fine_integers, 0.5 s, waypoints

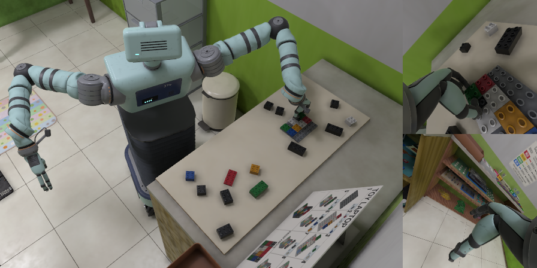R 264 -498 823, 0 0 -100, 100 0 0, 81, tips 13 -10 103, 18 89 104, 3 90 105. L 404 527 838, 11 -8 -99, 32 -94 12, 16, tips 14 -19 91, 14 -59 91, 5 -37 56. Base. Camera 1049 -216 1892, -55 24 -80, 41 91 0
26359,-49799,82306,-22179,-22182,-13,8060,1260,-1034,10330,1784,8898,10428,339,8962,10528,40360,52681,83837,29935,5033,1479,1634,1412,-1884,9082,1412,-5885,9142,505,-3671,5645,0,0,0

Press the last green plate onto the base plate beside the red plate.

26346,-49798,82320,-22172,-22176,-15,8060,1258,-1031,10331,1785,8896,10429,337,8961,10529,40313,52628,84757,30810,4804,352,1297,1407,-2109,9075,1415,-5586,9145,505,-3671,6245,6,-17,0
